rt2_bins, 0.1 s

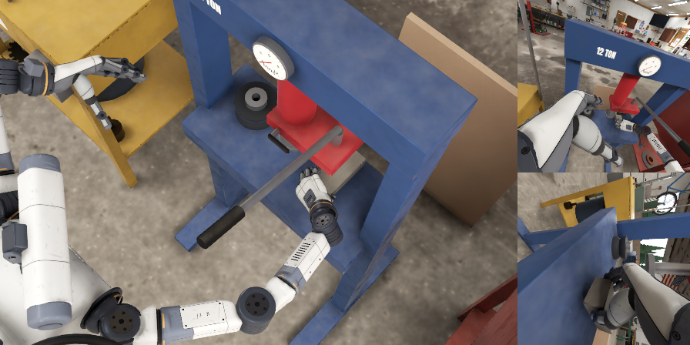R 643 -224 924, 67 1 -74, -1 100 0, 54, tips 16 14 125, 21 83 125, 4 83 126, -12 82 122, -28 77 109. L 361 77 1410, 19 -77 -61, -97 -26 3, 96, tips 15 12 123, 21 -106 124, 4 -106 125, -13 -107 122, -28 -104 102. Camera 111 -541 2535, 26 27 -93, 69 -73 -2

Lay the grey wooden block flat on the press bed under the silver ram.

0 124 132 129 128 128 128 153 128 128 128 128 128 128 128 128 128 128 128 128 128 128 128 128 128 128 128 128 128 0 128 128 128 128 128 128 128 128 128 128 128 128 128 128 128
